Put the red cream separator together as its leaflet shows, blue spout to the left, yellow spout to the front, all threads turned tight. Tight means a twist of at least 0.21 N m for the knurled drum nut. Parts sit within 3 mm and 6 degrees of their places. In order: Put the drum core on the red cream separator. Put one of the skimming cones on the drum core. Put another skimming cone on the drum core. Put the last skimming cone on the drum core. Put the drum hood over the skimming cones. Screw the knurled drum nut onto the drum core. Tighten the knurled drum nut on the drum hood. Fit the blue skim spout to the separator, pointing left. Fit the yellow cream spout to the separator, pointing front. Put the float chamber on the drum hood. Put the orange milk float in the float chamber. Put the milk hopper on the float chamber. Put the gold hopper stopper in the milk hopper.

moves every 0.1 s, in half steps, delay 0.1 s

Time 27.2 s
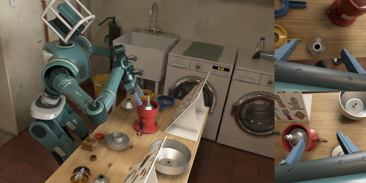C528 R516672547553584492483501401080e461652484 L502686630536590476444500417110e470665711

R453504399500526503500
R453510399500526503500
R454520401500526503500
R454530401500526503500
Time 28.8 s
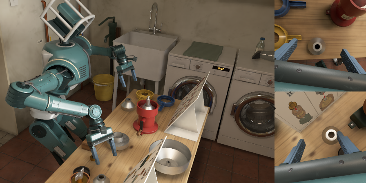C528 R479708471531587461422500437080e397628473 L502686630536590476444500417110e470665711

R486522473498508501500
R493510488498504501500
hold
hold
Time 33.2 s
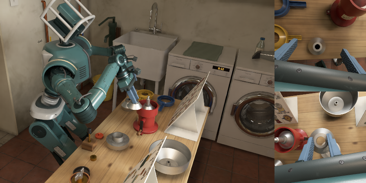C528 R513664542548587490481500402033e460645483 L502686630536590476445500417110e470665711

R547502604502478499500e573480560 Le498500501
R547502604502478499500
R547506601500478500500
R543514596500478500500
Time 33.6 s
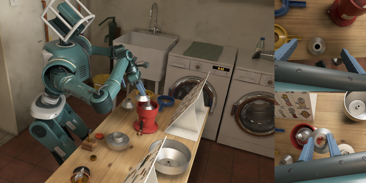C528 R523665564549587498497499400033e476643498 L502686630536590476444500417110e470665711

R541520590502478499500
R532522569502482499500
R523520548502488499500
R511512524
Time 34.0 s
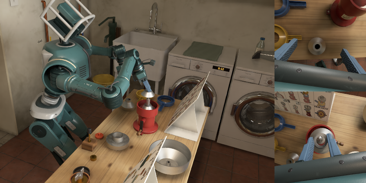C528 R530669579549587504509499400033e483644508 L502686630536590476444500417110e470665711

hold
R500500500
hold
R500502500
R500520500
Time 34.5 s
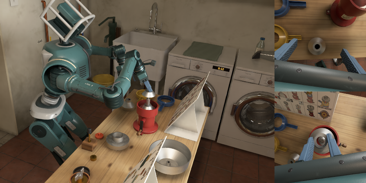C528 R530670580549587505510500400033e484645509 L502686630536590476444500417110e470665711

R499538498
R500550497
R500554500
R500554500
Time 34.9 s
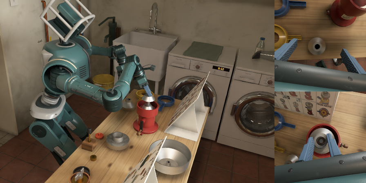C528 R530680580549587505510500400033e483650508 L502686630536590476444500417110e470665711

R500552500
R500546500
R500538500
R499522498
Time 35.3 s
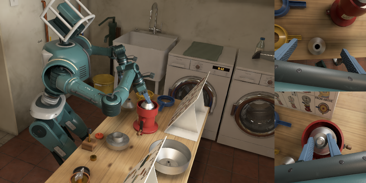C528 R530690580549587504510499400033e482655507 L502686630536590476444500417110e470665711

hold
hold
hold
R501500502500500500513
hold
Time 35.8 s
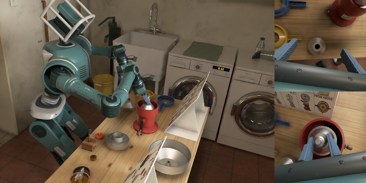C528 R530691579549587504510499400033e481655507 L502686630536590476444500417110e470665711

hold
hold
hold
hold
R499472498500500500534
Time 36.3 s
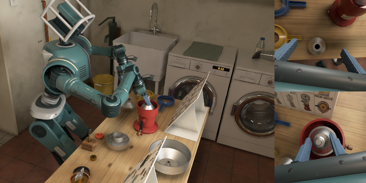C528 R530691580549587504510499400046e481655507 L502686630536590476444500417110e470665711

R495444494
R485430471501498502500
R471436444e470464450
R458458418500498503500
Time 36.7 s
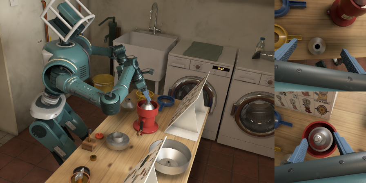C528 R527678574549587506511500401075e479649502 L502686630536590476444500417110e470665711

R449484407
R449520407500498503500
R454552414500498503500
R460574424
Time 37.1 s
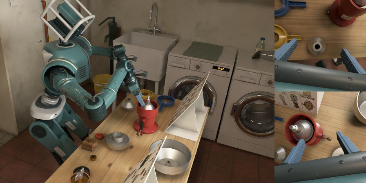C528 R517680555548588506512501401080e462650485 L502686630536590476444500417110e470665711

R463584435500498503500
R468588441
R471582444500498503500
R476560457
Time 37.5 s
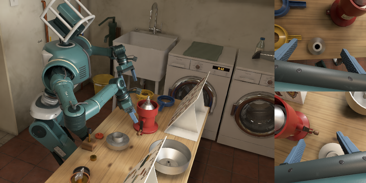C528 R509698541546588507514501401080e444653475 L502686630536590476444500417110e470665711

R483540472
R493520488 L500500500
hold
hold
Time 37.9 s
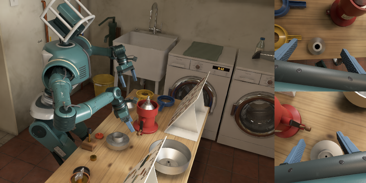C528 R507703538546589507514500401080e438652473 L502686630536590476444500417110e470665711

R500500500
hold
R500494500e502488499 L500494500e499496498
R500482500e502476499 L500482500e499486498
R500468500e500466500 L500470500e499472498
R499460498e500460500 L500458500e500460500
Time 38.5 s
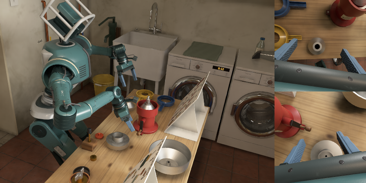C528 R507701538546589507514500401080e439648473 L502683630536590476444500417110e470662711

R500450500e500456500 L500448500e502452499
R500446500e500454500 L500446500e503450498
R500450500e501454502 L500450500e502452499
R500454500e500454500 L500456500e500456500
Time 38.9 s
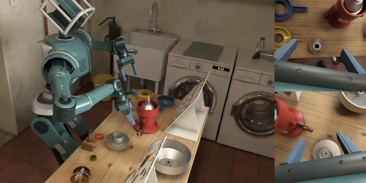C528 R507690538546589507514500401080e439638473 L502672630536590476444500417110e471652711

R500456500e500454500 L500458500e500456500
R500458500e500456500 L500458500e500458500
R500458500e500458500 L500458500e500458500
R500458500e501458502 L500456500e500458500
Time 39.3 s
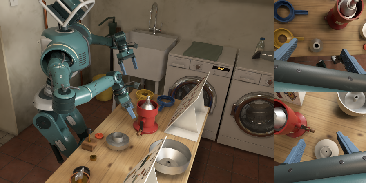C528 R507681538546589507514500401080e439629473 L502663630536590476444500417110e471643711

R500458500e501458502 L500458500e500458500
R500458500e501458502 L500458500e500458500
R500458500e500458500 L500460500e500458500
R500460500e500460500 L500460500e500460500
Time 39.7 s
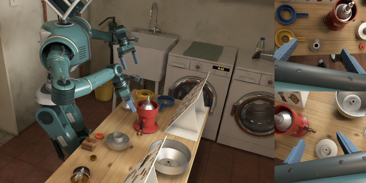C528 R507671538546589507514500401080e439620473 L502654630536590476444500417110e471634710

R500462500e500462500 L500462500e500460500
R500464500e501462502 L500462500e498462501
R500470500e501462502 L500470500e494464502
R500482500e501474502 L500484500e496476501
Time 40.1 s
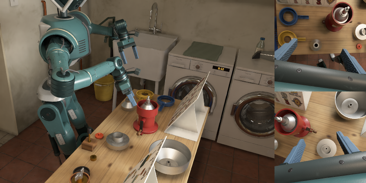C528 R507664538546589507514500401080e439612473 L502646630536590476444500417110e470626711

hold
hold
hold
hold
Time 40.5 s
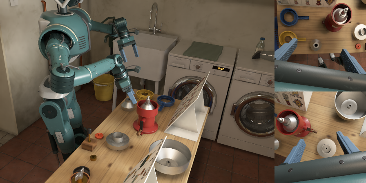C528 R507662538546589507514500401080e439611473 L502645630536590476444500417110e470625711

hold
B500500497
B502500486
B505499469
B508498453
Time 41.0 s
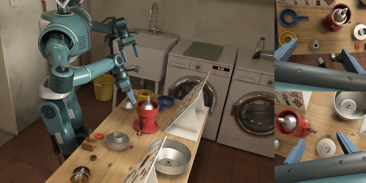C528 R506662535546589505511500401080e434611472 L503645628536590475442500418110e476625708

B510496441
B511496434
B511496431
R500500500 B511497434
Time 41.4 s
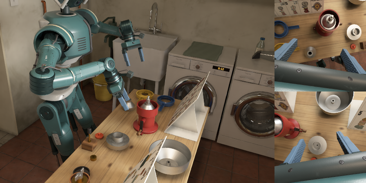C528 R496662516546589497493500400080e413610466 L510645607530590469429500430110e498625690

B510497441
B508498453
B505498468
B502499484
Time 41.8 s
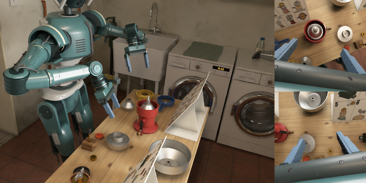C528 R485662501545589490477501403080e396610465 L513645589525590465418500442110e513625675

hold
hold
hold
hold
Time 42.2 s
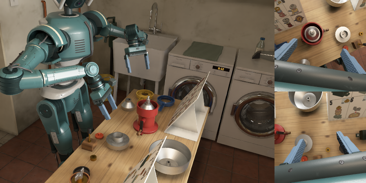C528 R483662500545589489476500403080e395610465 L513645587525590464417500444110e514625674

hold
R482488481500508500500
R462478459500516500500
R442474436500524500500
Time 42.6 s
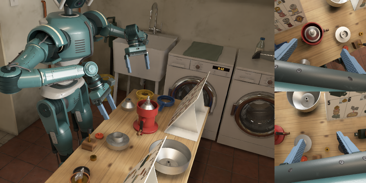C528 R479660495544589486470500405080e390608466 L513645587525590464417500444110e514625674

R431480422499530498500
R424490414499532498500
R422496411498530501500
R420500413498530501500
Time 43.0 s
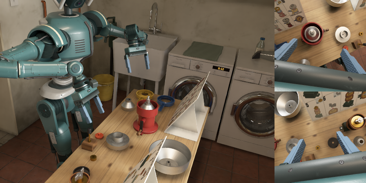C528 R464657478541588476450500413080e369598472 L513645587525590464417500444110e514625674

R420502413500532500500e426464546
R420508413500534500500e435472544
R423516413499536498500e447476540
R427534418497536500500e468482528
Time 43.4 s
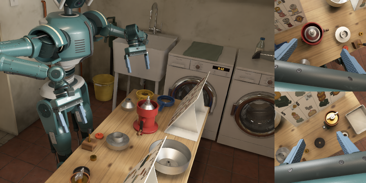C528 R446659459534588466430500428080e355592481 L513645587525590464417500444110e514625674

R430550425498538501500e484490515
R440568438498540501500
R452584449497540500500
R463598460499536498500
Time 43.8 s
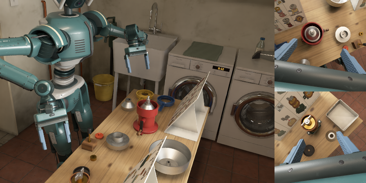C528 R433673445523587457413499451080e355591482 L513645587525590464417500444110e514625674

R472606471499534498500
R479610481498534501500
R484610487498532501500
R487606490499530498500
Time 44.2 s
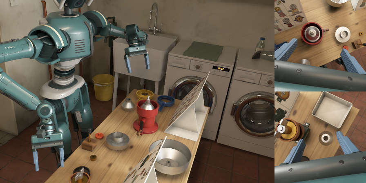C528 R428696440511587452404498474080e366599474 L513645587525590464417500444110e514625674

R488596492499526498500
R489570493500520500500
R493544495500514500500
R496520498
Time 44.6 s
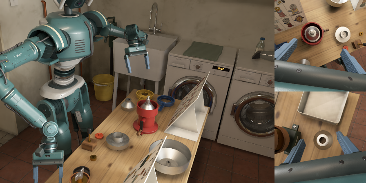C528 R425712439504587450401499489080e376606469 L513645587525590464417500444110e514625674

hold
hold
hold
R503524500500500500467
R503548500
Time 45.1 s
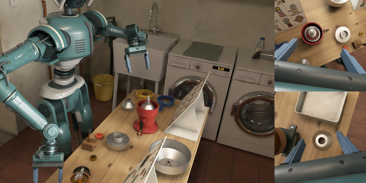C528 R425713439504587450401499489079e377607469 L513645587525590464417500444110e514625674

R503556500
R501546502
R500526503
hold
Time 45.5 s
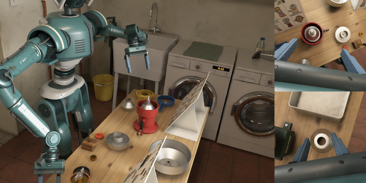C528 R425723439504587450401499489047e383612467 L513645587525590464417500444110e514625674

hold
hold
R502500499500500500480
hold
R500500500
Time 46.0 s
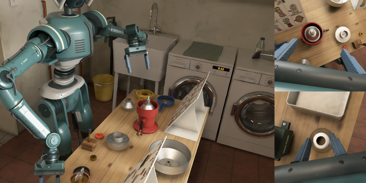C528 R425723439504587450401499489041e384612467 L513645587525590464417500444110e514625674

hold
hold
hold
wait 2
R500472500 L497516512501500502470
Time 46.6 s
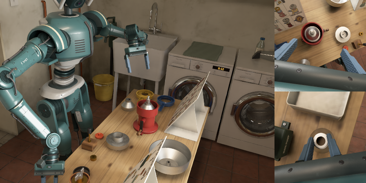C528 R425723439504587450401499489032e383612467 L513645587525590464417500444110e514625674

R502442499500496500500 L493536526
R502416499500488500500 L488558543504498502500
R503400500500482500500 L485574552505498503500
R503392500500480500500e424452530 L483584559505498503500
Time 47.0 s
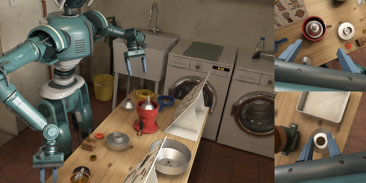C528 R426707439508587451402499482032e373603470 L511656595523591467418500443080e508628684

R504390502500478500500 L483588562505498503500
R507392505500478500500 L481588563505500503500
R511394507500478500500 L483586562505500503500
R525398519500474500500 L484586564505498503500
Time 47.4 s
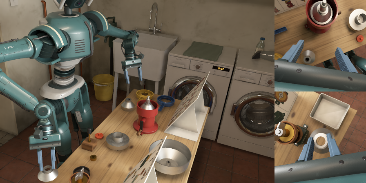C528 R427684440516587453406499467032e358594478 L507675608521593471418501443080e496630699

R538404531500472500500 L484588564505498503500
R553424547500472500500 L483588562505498503500
R566444560500472500500 L483586562505498503500
R576464570500472500500 L484578556505498503500
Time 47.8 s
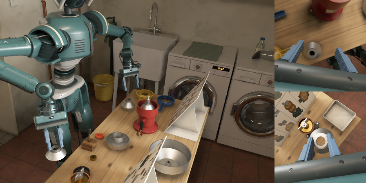C528 R438667449525587457415499448032e356592481 L504693622519595475419501442080e486627709

R581482576500474500500 L487568548505498503500
R582494578500476500500 L492548535
R582498578502478499500 L495530522501500502500
R582500578502480499500 L497514510
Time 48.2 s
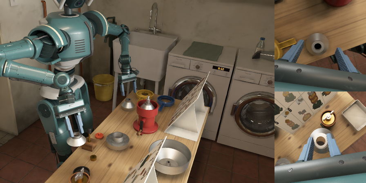C528 R456665466532587463425499433032e367598473 L502704630518596477419501441080e483626712

R582502578500480500500 L498504504
R581500579500478500500
R579500580500478500500
R578500581502478499500e599536483
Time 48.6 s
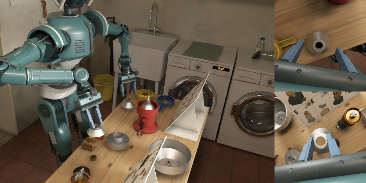C528 R473665483538587468437499423032e387608466 L501705630518596477419501441080e482625712

R576500583502478499500e606528492
R573500585500478500500e607530499
R568500589500478500500
R565500591500478500500
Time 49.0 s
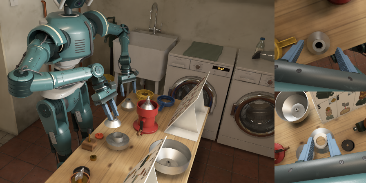C528 R489665501542587475450499413032e409614466 L501705630518596477419501441080e482625712

R562500594502478499500
R560500598502478499500
R554500597500478500500e600514538
R551500600500478500500
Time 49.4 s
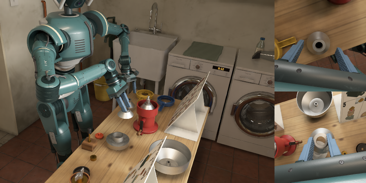C528 R502665521545587482465499406032e431619472 L501705630518596477419501441080e482625712

R550498601502478499500
R550500601502478499500
R548500599499478498500
R547500601500478500500
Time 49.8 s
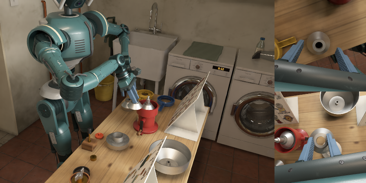C528 R513665543548587490480499402032e449622484 L501705630518596477419501441080e482625712

R547498601502478499500
R548498602502478499500e564498571
R547500601500478500500e560494572
R547502601500478500500e553494573
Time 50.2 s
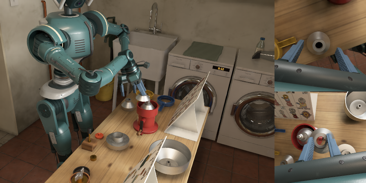C528 R523665564549587498496499400032e463622499 L501705630518596477419501441080e482625712

R543506593502480499500
R531518565502482499500
R515530534502486499500
R504524512502492499500
